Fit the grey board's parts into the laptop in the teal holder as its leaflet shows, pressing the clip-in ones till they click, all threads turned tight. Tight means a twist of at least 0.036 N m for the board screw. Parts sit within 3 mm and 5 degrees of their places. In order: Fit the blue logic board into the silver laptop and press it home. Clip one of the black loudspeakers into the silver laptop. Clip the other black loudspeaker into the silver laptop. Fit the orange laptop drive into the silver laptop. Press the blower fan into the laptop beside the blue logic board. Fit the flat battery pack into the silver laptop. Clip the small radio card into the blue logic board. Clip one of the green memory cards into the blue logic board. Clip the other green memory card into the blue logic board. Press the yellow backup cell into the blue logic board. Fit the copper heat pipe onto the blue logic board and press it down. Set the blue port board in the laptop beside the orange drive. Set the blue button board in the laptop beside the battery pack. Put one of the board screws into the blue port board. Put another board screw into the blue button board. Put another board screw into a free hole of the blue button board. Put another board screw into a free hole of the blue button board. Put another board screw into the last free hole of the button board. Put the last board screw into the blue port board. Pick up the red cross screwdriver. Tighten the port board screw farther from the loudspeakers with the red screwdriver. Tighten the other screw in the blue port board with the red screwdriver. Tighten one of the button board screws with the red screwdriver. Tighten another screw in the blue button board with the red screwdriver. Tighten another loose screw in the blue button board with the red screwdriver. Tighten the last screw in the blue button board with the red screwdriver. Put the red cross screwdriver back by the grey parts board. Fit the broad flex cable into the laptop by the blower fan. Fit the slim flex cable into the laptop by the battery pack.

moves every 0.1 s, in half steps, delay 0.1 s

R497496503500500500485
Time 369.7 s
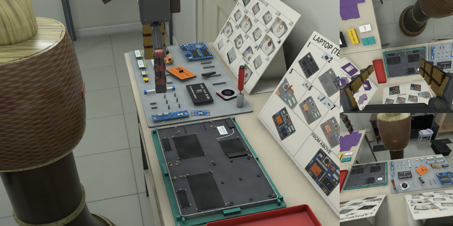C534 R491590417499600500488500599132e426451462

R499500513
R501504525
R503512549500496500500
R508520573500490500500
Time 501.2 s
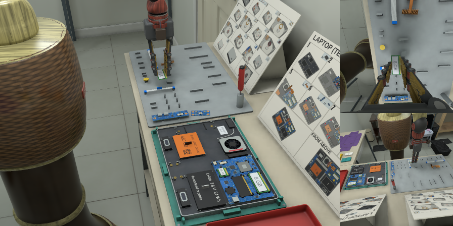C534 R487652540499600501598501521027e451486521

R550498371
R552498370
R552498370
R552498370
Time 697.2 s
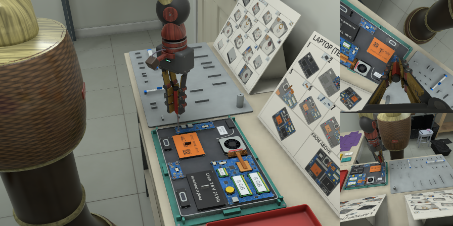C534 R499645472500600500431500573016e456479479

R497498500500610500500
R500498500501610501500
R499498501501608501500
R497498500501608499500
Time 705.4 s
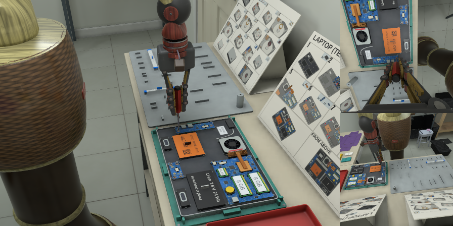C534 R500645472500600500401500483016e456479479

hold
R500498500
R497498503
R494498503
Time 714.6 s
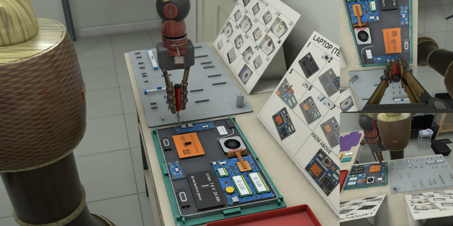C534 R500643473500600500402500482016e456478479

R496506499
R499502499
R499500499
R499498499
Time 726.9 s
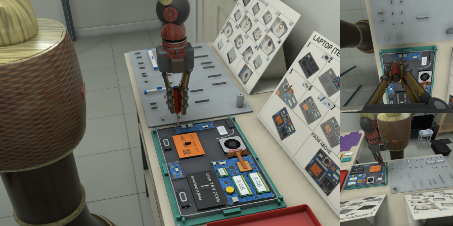C534 R499645473500600500600500509016e458479479

R499498499500610500500
R500498500501610501500
R500498500501610501500
R497498500500610500500
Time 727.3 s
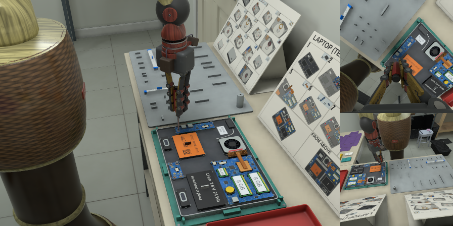C534 R499645473500600500576500435016e458479479

R497496500500602500500
R497490500500566500500
R497484500500520500500
R497484500500460500500
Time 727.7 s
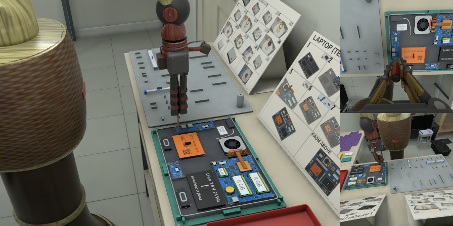C534 R499645473500600500520500402016e458479479

R500490500500416500500
R499496501500394500500
R499498501500392500500
R497498500500392500500
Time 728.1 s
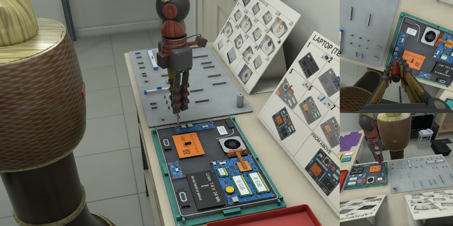C534 R499643473500600500562500422016e457478479

R497496500500390500500
R497496500500390500500
R497496500500390500500
R497498500499392499500
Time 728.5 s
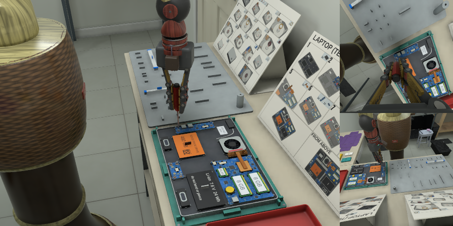C534 R499643473500600500599500489016e457478479

R496498499500392497500
R496498499500390500500
R497496497500390500500
R499496499500390500500
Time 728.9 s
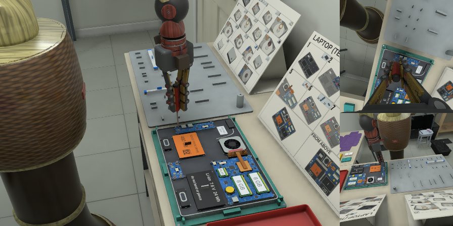C534 R499643473500600500579500562016e456478479

R499496499500390500500
R497498500499390499500
R497498500499392499500
R497496500499392499500
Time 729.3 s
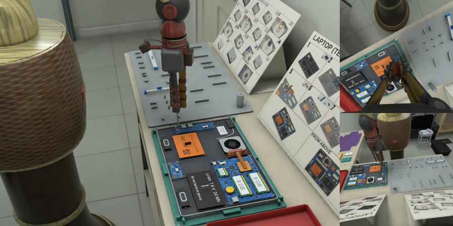C534 R499643473500600500511500599016e456478479

R499496499500390500500
R499496499500390500500
R499498499500390500500
R499498499499390499500
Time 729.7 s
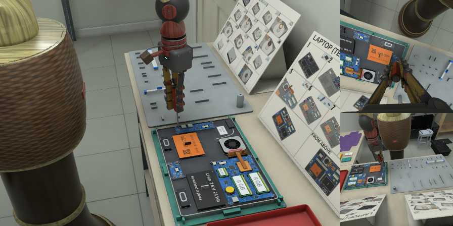C534 R499643473500600500438500578016e456478479

R499498499499390499500
R499496501499392499500
R499496501500398500500
R497496500500434500500
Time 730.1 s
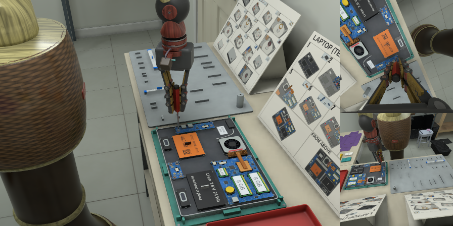C534 R499643472500600500401500512016e456478479

R499496499500474500500
hold
hold
hold
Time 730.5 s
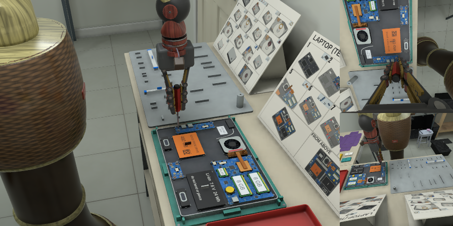C534 R499643472500600500402500483016e456478479

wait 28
R497498500
R497502500
R500506500
R500506500
hold
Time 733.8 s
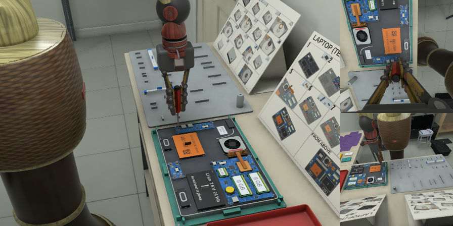C534 R499644472500600500402500483016e457479479

R499498499
hold
hold
R497498503
R496498502
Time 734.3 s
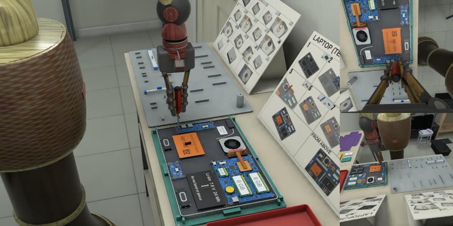C534 R500645472500600500402500483016e457479479

R494498500
R496498499
R497500500500506500500
R499500499500542500500
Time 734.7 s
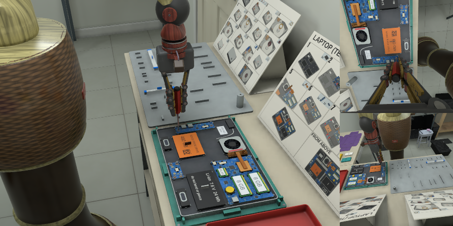C534 R499645472500600500401500483016e457479479

R497498500500582500500
R497498500501604501500
R497498500501610501500
R497498500501610501500
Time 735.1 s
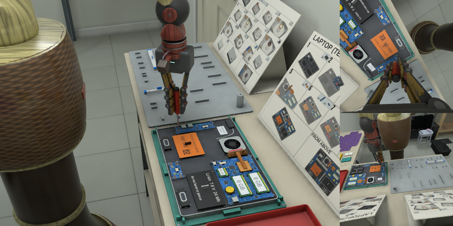C534 R499645472500600500408500539016e457479479

R497498500500610500500
R497498500500610500500
R497498500500610500500
R497498500500608500500
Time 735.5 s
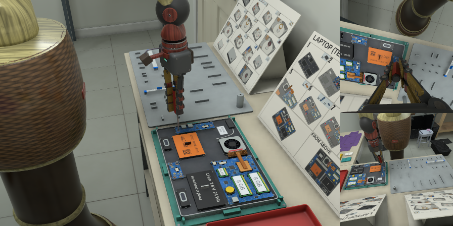C534 R499645473500600500463500593016e457479479

R497498500500608500500
R497498500501610499500
R499498501501610499500
R499498501500610500500
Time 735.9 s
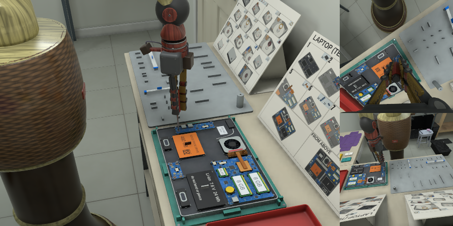C534 R499645473500600500540500592016e457479479

R499498501501608501500
R499498501501610499500
R497498500501610499500
R499498501500610500500
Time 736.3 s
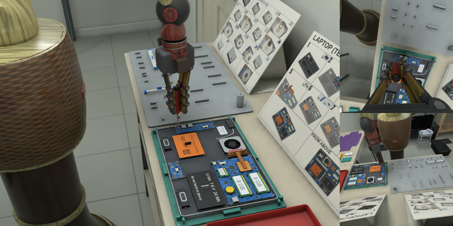C534 R499645473500600500593500537016e458479479

R500498500501610501500
R500498500500608500500
R497498500501610499500
R497498500501610499500
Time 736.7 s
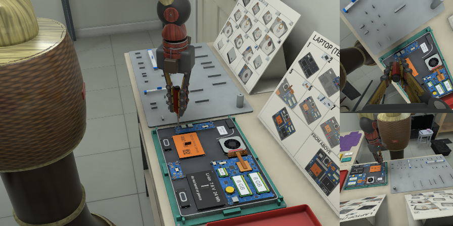C534 R499645473500600500592500461016e458479479

R500498500500610500500
R500498500501608501500
R500496500500602500500
R497490500501566499500
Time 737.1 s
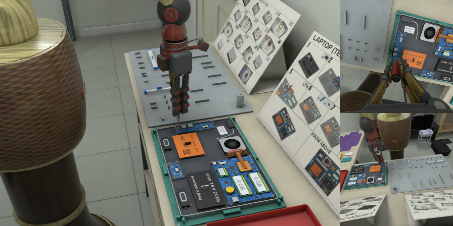C534 R500645473500600500538500407016e458479479

R497482500500518500500
R499484501500460500500
R499492501500416500500
R497498500500396500500
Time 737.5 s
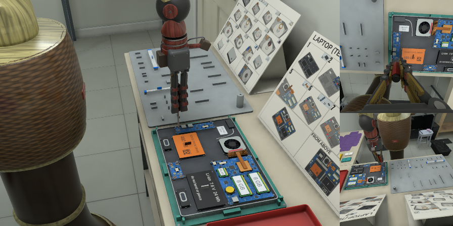C534 R499643473500600500538500407016e457478479

R499498499500392500500
R497496500500392500500
R497496500500390500500
R497496500499390499500
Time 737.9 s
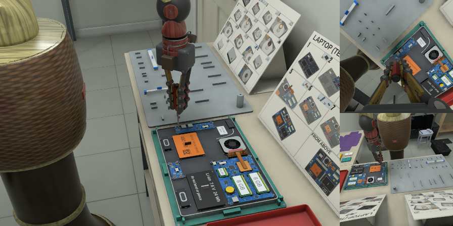C534 R499643473500600500592500460016e457478479

R497496500499390499500
R496498502500392500500
R497498500500392500500
R499498499500390500500
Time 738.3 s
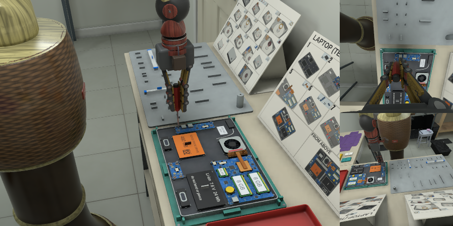C534 R499643473500600500593500537016e456478479

R497496497500390500500
R496496499500390500500
R496496499500390500500
R497496500499390499500
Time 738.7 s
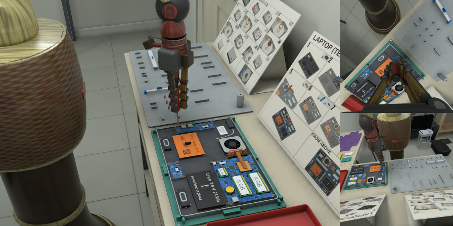C534 R499643473500600500539500592016e456478479

R499496499499392499500
R499498499500392500500
R499498499500390500500
R499498499500390500500
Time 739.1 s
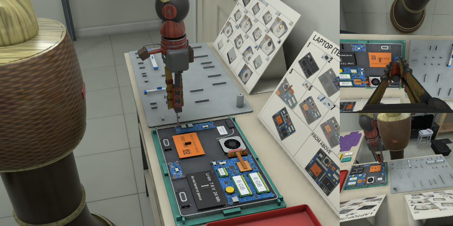C534 R499643473500600500463500593016e456478479

R499496499499390499500
R499496499499390499500
R497496500499390499500
R499498501500392500500
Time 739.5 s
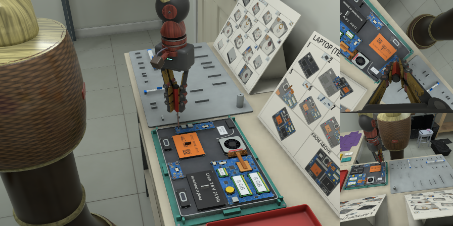C534 R499643472500600500408500539016e456478479

R499498501500398500500
R500496500500434500500
R499496499500474500500
hold
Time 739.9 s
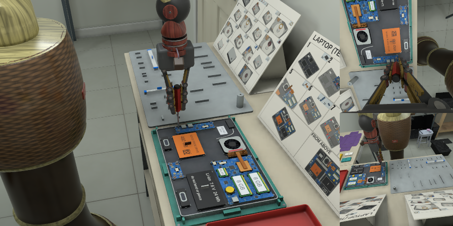C534 R499643473500600500402500482016e456478479

hold
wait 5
R497502500500498500500
R497506500
R497506500
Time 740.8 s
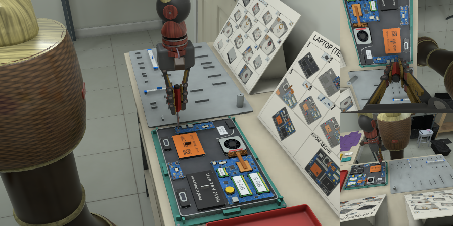C534 R499644472500600500402500482016e457478479

R497502500
R499500499
hold
R499496501
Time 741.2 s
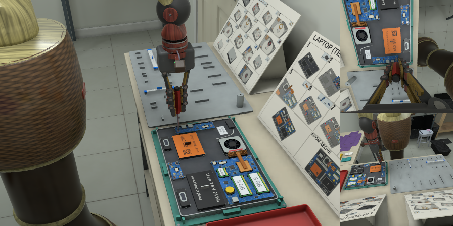C534 R499645472500600500402500481016e457479479

R499496504
R496496502
R494498500
R496500499
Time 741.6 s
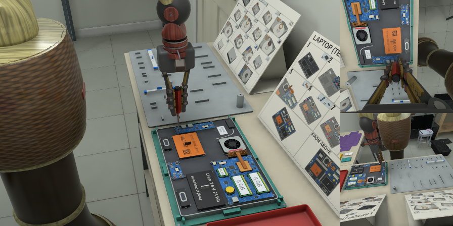C534 R499645473500600500402500481016e457479479

R497500500500508500500
R497500500500544500500
R497500500500584500500
R497498500501604501500
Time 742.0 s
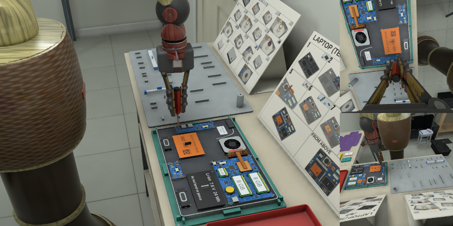C534 R499645472500600500400500493016e457479479

R497498500501608501500
R497498500503610500500
R496498502501610499500
R497498503500610500500
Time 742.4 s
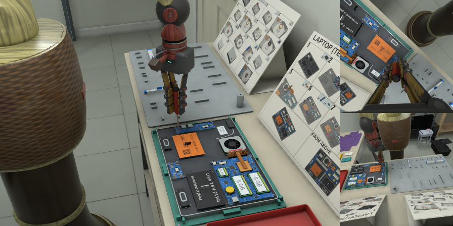C534 R499645472500600500423500564016e457479479

R499498501501610501500
R499498501503610500500
R499498501503610500500
R499498501501610499500
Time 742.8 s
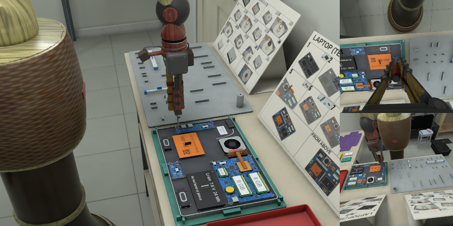C534 R499645473500600500491500600016e458479479

R499498501501606499500
R499498501501582499500
R497496500500466500500
hold
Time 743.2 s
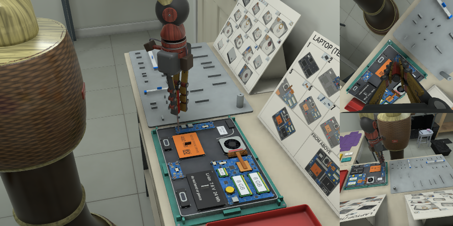C534 R499645473500600500558500582016e458479479

hold
hold
hold
R498486496500498500500
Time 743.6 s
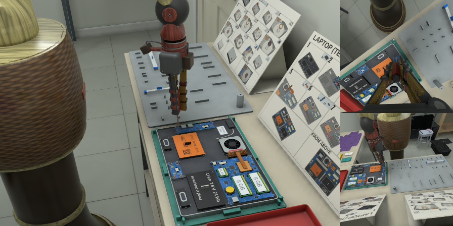C534 R499645473500600500533500594016e457479479

R498476487500492500500
R498472468500472500500
R497476448497452500500
R497482431494432500500
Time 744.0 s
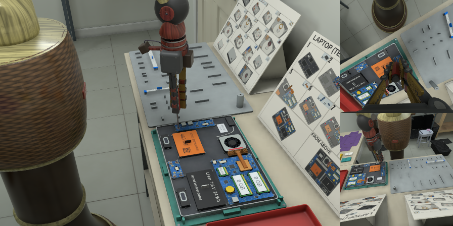C534 R499643471501600504522496598018e456477477

R498486429492412500500
R497494436492410500500
R499496446492410500500
R497496451494410500500
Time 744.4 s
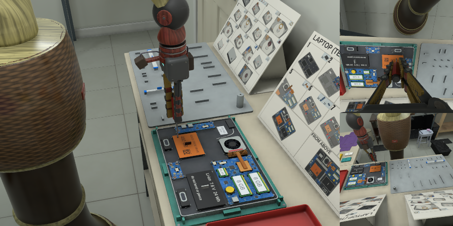C534 R499641456500600502463498593016e454477470

R497496451497410500500
R496496449499414499500
R496498449499422499500
R496498455499434499500
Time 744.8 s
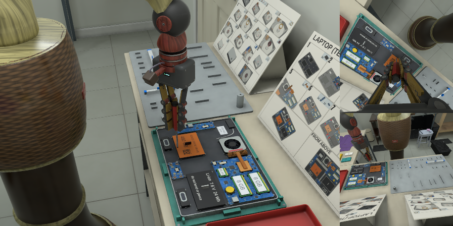C534 R498641446500600501416500554016e453478464

R498498462499448501500
R499500469499462501500
R499502477499474499500
R497504486499484499500
